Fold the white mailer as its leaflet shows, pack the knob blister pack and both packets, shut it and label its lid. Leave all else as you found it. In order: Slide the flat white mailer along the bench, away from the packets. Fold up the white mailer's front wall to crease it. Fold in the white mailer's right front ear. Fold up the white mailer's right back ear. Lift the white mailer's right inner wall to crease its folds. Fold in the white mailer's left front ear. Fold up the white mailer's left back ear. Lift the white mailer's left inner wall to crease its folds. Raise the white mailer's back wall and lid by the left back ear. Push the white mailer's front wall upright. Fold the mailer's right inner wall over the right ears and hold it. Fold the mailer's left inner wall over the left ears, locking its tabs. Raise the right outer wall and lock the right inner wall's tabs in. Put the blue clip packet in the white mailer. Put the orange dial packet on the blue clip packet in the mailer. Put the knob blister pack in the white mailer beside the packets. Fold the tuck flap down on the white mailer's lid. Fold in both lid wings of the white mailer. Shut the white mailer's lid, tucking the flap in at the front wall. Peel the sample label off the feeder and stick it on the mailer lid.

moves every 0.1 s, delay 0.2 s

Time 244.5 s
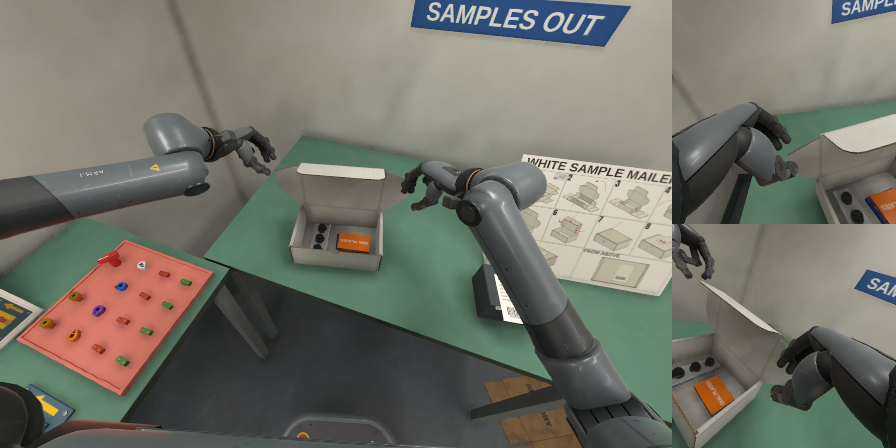C550 R545608367467592521482472594028t516525623i526569625m506569625r487540566e592613259 L460604389548587512497515401028t516475624i526431624m506432624r487460567e386554287 E503550

R507487503495515509500 L509518502
R506488504495515508500 L504506500
R503492512496512506500
R499499522497509505500
R493509530498505503500
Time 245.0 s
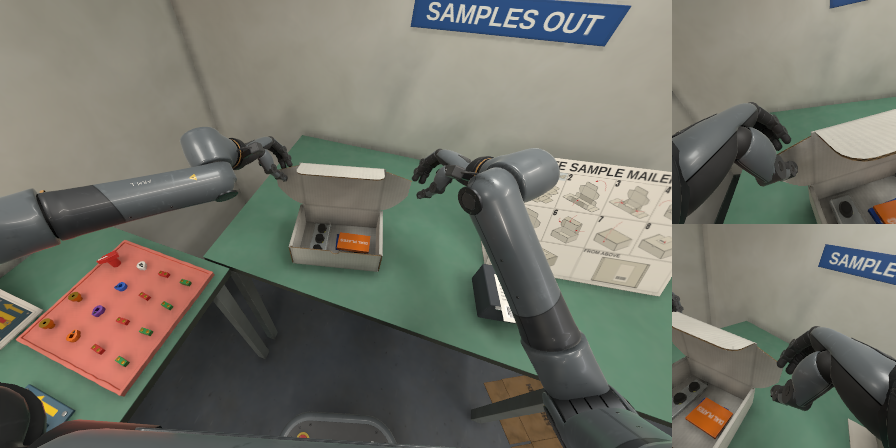C550 R549601370458588522512482598028t516525623i526569625m506569625r487540566e587615264 L466612393548587512497516401028t516475624i526431624m506432624r487460567e390560291 E503550

R488518531
R486524522
R486526512
R491518504
R497506501
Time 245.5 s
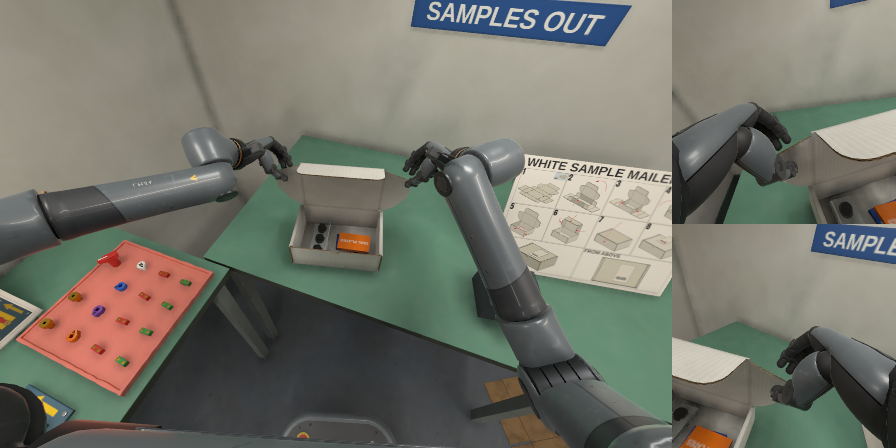C550 R544607382456587522519485597028t516525623i526569625m506569625r487540566e582613271 L466612393548587513498516401028t516475624i526431624m506432624r487460567e390560290 E503550

hold
R500500500
Rt501502500i500497500m500497500 Lt500497500i500502500m500502500
R499501500t501504500i499495500m500495500 L500501500t500495500i500504500m500504500
R499502500t500504500i499495500m500495500 L501503500t500495500e501497502
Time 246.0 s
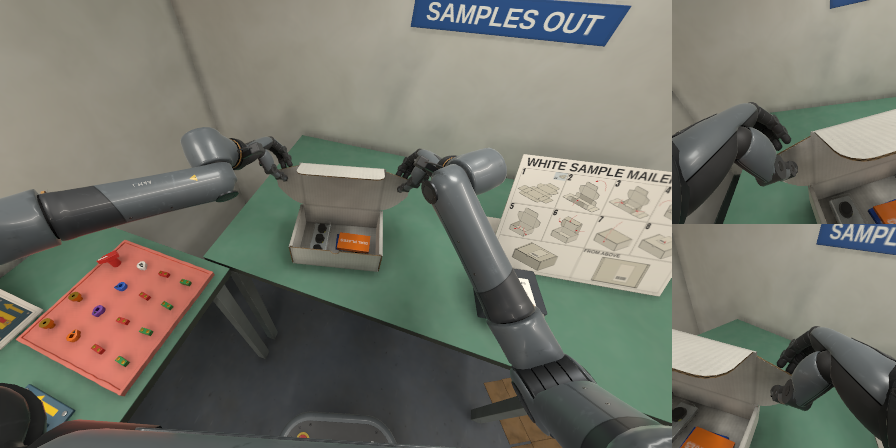C550 R542612384456587522519485597027t516525623i525568625m506568625r487540566e580614270 L466612393548587513498516401027t517475624i525432624m506432624r487460567e390560291 E503550

R498503501t500504500i499494500m500495500 L502504500t500495500i500504500m500504500e502499503
R498504501t500503500i499494500m500495500 L502503501t500496500i500504500m500504500
R498504501t500503500i499494500m500495500 L502504500t500496500i500504500m500504500
R498504500t500503501i499494500m500494500 L502503500t500495500i500504500m500504500
R498503500t500504501i499494500m500494500 L502503500t500495500i500504500m500504500
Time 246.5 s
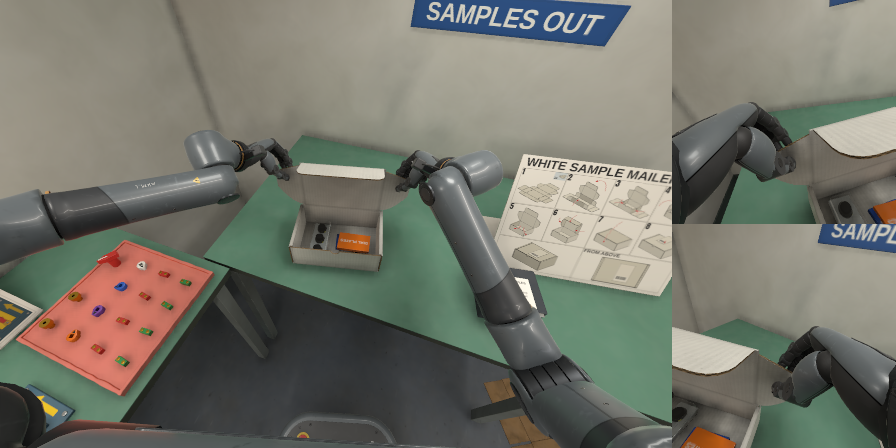C550 R541614384456587523519484597012t517531623i525559625m506560625r487540566e579615270 L467614393548587512498516401013t517468624i525438624m506438624r487460567e390561291 E503550

R499503500500501500500t500505500i499494500m500494500 L502503500499499500500t500495500i500504500m500504500
R498502498497507502500t500507499i500499499m500495499 L502502497496493499500t500501500i500504500m500504500
R498501495495513503500t500507499i500500499 L501501495494487498500i500504500m500504500
R497500493494516504500t500502500i500500499m500499500 L500501493493484497500i500505500m500504500
R497500493493517504500t501504498i500495499m500496498 L500499493493483497500i500505500m500499500
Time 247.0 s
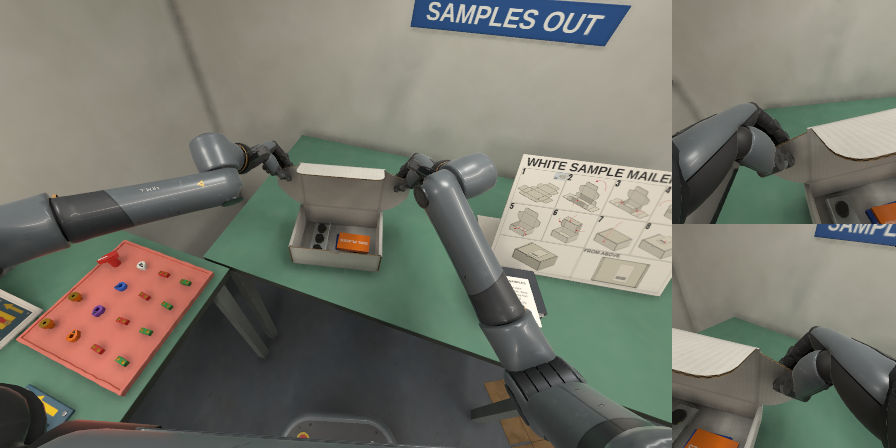C550 R540615384456587524529489595001t517537624i524554625m506554625r487540566e576616270 L468616392548587513507511401004t517465624i524444625m506444624r487460567e391563291 E503550

R497500493493517505500t502509496i499492498m500493496r500500497 L501500493493483497500t501494498i500501499m500501499
R496500494494517505500t502513495i499492497m500491495e491501502 L502500493493483497500t501489497i500502498m500504498r500500497
R496500494495517505500i500494498m500492496r500500497e498499503 L503500493494484496500t502486496i500503498m500507497
R496500494496517506500t503514496i500496499r500500497e495499503 L504500493494484495500r500500497
R495500494496517507500r500500497e494499503 L504500493494483494500m500509496r500500497
